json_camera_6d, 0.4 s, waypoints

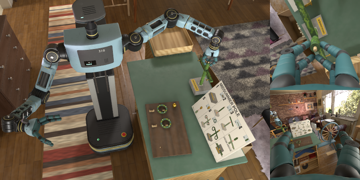R -392 194 1123, 99 14 -3, -14 86 -49, 112, tips 19 -66 131, 19 66 131, -19 66 131, -19 -66 131. L 500 -191 1584, 1 59 81, -97 -20 16, 20, tips 19 18 131, 19 -18 132, -19 -7 128, -19 8 128. Base. Camera 1444, -1 -59 -81
{"right": {"position": [-0.392, 0.194, 1.123], "rotation": [0.048, -0.489, -0.871, -0.136, 0.861, -0.491], "gripper": 0.112, "thumb": [0.019, -0.066, 0.131], "index": [0.019, 0.066, 0.131], "middle": [-0.019, 0.066, 0.131], "ring": [-0.019, -0.066, 0.131]}, "left": {"position": [0.500, -0.191, 1.584], "rotation": [-0.253, 0.785, -0.565, -0.967, -0.199, 0.156], "gripper": 0.020, "thumb": [0.019, 0.018, 0.131], "index": [0.019, -0.018, 0.132], "middle": [-0.019, -0.007, 0.128], "ring": [-0.019, 0.008, 0.128]}, "base": [0.000, 0.000, 0.000]}

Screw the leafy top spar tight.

{"right": {"position": [-0.391, 0.194, 1.122], "rotation": [0.050, -0.488, -0.871, -0.136, 0.861, -0.490], "gripper": 0.112, "thumb": [0.019, -0.066, 0.131], "index": [0.019, 0.066, 0.131], "middle": [-0.019, 0.066, 0.131], "ring": [-0.019, -0.066, 0.131]}, "left": {"position": [0.500, -0.191, 1.584], "rotation": [-0.253, 0.785, -0.566, -0.968, -0.200, 0.155], "gripper": 0.028, "thumb": [0.019, 0.022, 0.131], "index": [0.019, -0.022, 0.130], "middle": [-0.019, -0.020, 0.130], "ring": [-0.019, 0.020, 0.130]}, "base": [0.000, 0.000, -0.001]}
